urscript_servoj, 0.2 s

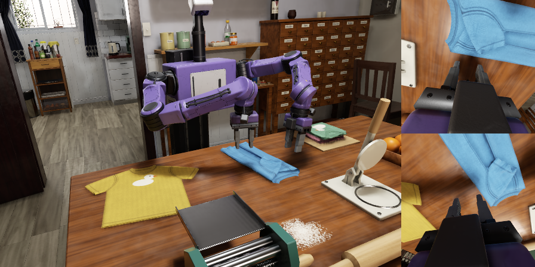R joints 73 28 115 92 26 135 36, 517 -91 114, -2 2 -100, 45 89 1, 40. L joints 105 22 65 73 -40 -84 -23, 590 91 83, -1 -14 -99, -100 2 0, 40. Torso joints 642. Base. Camera 1282 -696 531, -82 45 -35, 50 87 -5
servoj([1.2772, 0.4841, 2.0088, 1.6129, 0.4557, 2.3644, 0.6223]) # right
rq_move(147) # right
servoj([1.8405, 0.3912, 1.1283, 1.2780, -0.6921, -1.4734, -0.4091]) # left
rq_move(147) # left
set_torso([0.642])
set_base([0.000, 0.000, 0.0000])

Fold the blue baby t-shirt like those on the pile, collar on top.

servoj([1.2445, 0.4458, 2.0548, 1.5381, 0.4178, 2.3653, 0.7844]) # right
servoj([1.8284, 0.3721, 1.1306, 1.2430, -0.6788, -1.4842, -0.4186]) # left
set_base([0.000, 0.000, 0.0007])
